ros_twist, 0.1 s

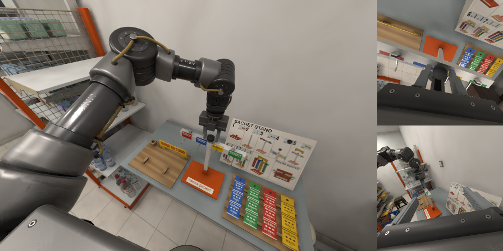R 428 -405 447, 61 79 -7, 79 -61 -3, 110. L 546 49 324, 0 0 -100, -9 -100 0, 44. Base. Head 17 40. Camera 131 25 734, 73 23 -64, 30 -95 0

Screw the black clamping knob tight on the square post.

right_twist: {linear: {x: 0.000, y: 0.000, z: 0.000}, angular: {x: 0.00, y: 0.00, z: 0.00}}
right_gripper: {position: 0.110}
left_twist: {linear: {x: 0.000, y: 0.000, z: 0.000}, angular: {x: 0.01, y: 0.01, z: 2.03}}
left_gripper: {position: 0.044}
cmd_vel: {linear: {x: 0.000, y: 0.000}, angular: {z: 0.00}}
head: {pan: 0.00, tilt: 0.00}
